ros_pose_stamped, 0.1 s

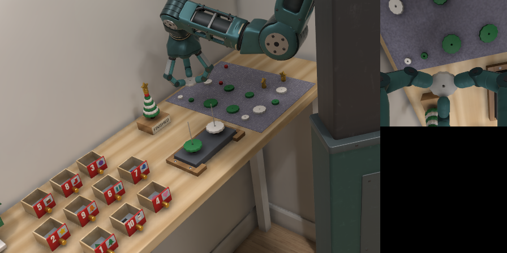R 370 310 941, 1 0 -100, -100 4 -1, 34, tips 0 -26 136, 21 12 136, -22 13 136. Base. Camera -827 353 1592, 83 -1 -55, -13 -98 -17
pose: {position: {x: 0.3698, y: 0.3103, z: 0.9413}, orientation: {x: -0.694, y: 0.720, z: -0.003, w: 0.004}}
gripper: {position: 0.0337}
thumb: {thumb_x: 0.0000, thumb_y: -0.0256, thumb_z: 0.1359}
index: {index_x: 0.0215, index_y: 0.0124, index_z: 0.1363}
middle: {middle_x: -0.0217, middle_y: 0.0126, middle_z: 0.1361}
base: {forward: 0.0000, left: 0.0000, turn_left: 0.000}

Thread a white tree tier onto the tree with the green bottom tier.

pose: {position: {x: 0.3164, y: 0.3170, z: 0.9643}, orientation: {x: -0.739, y: 0.673, z: -0.002, w: 0.000}}
gripper: {position: 0.0193}
thumb: {thumb_x: 0.0000, thumb_y: -0.0237, thumb_z: 0.1354}
index: {index_x: 0.0180, index_y: 0.0107, index_z: 0.1348}
middle: {middle_x: -0.0190, middle_y: 0.0107, middle_z: 0.1347}
base: {forward: 0.0001, left: 0.0000, turn_left: 0.000}
